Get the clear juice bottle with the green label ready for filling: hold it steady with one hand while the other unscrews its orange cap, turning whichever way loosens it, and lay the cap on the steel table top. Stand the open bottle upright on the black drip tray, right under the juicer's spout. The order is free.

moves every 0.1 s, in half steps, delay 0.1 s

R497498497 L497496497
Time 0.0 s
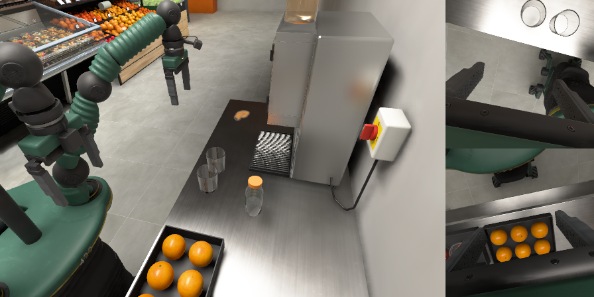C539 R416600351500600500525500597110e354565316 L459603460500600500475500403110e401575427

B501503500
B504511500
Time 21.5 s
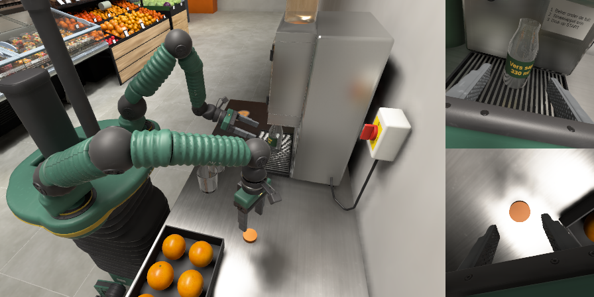C539 R517663367499600500432499427069e443574349 L533658479591535479477500403090e460559472

hold
hold
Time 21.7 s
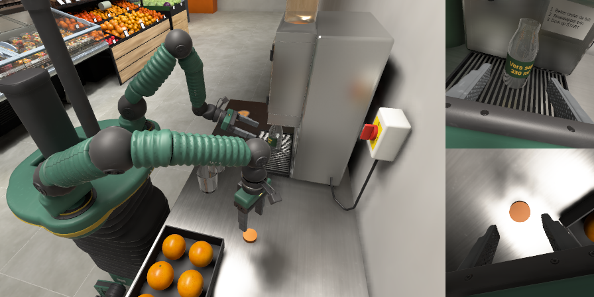C539 R517663367499600500432499427069e443574349 L533658479591535479477500403090e460559472

hold
hold
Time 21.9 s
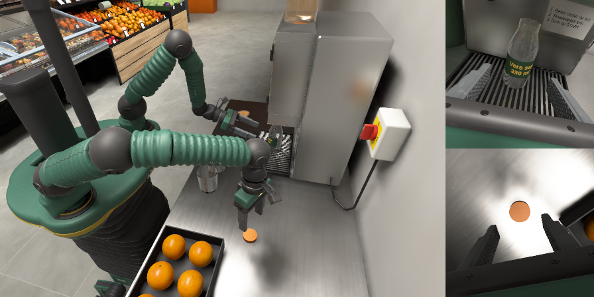C539 R517663367499600500432499427069e443574349 L533658479591535479477500403090e460559472

hold
hold
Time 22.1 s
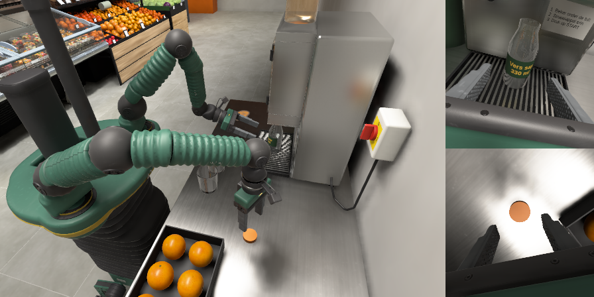C539 R517663367499600500432499427069e443574349 L533658479591535479477500403090e460559472

done
